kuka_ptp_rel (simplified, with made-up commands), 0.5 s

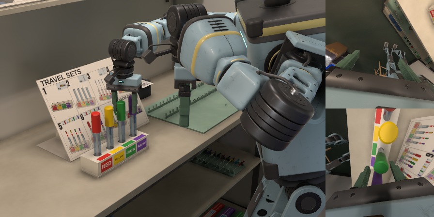R joints 96 31 -92 93 86 -85 -17, 484 -142 177, -1 0 -100, 98 -20 -1, 56. L joints 118 76 -77 134 -66 108 -118, 280 324 381, 0 0 -100, 0 -100 0, 110. Torso joints 502. Base. Camera 280 1299 807, 5 -92 -40, -100 -5 1

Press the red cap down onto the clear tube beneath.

R: PTP_REL {A1 0.18, A2 -16.37, A3 0.03, A4 -21.39, A5 1.31, A6 0.07, A7 -5.07}
L: PTP_REL {A1 -0.09, A2 0.00, A3 -0.07, A4 0.01, A5 -0.06, A6 -0.05, A7 -0.02}
